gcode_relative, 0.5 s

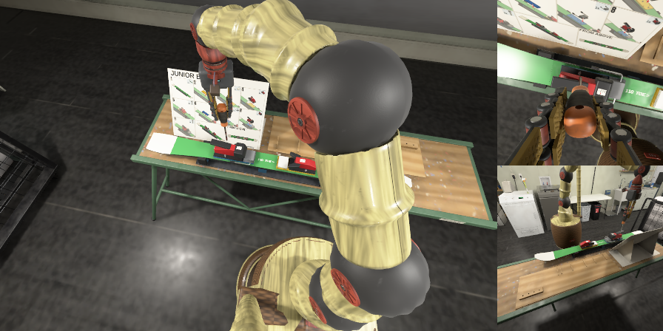R 525 360 298, -2 0 -100, 21 -98 0, 31. Base. Camera 41 205 867, 46 6 -89, 14 -99 0

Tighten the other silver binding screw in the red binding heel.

G91 G1 X-40.3 Y3.8 Z28.2 A0.3 B0.0 C59.0 S21.7
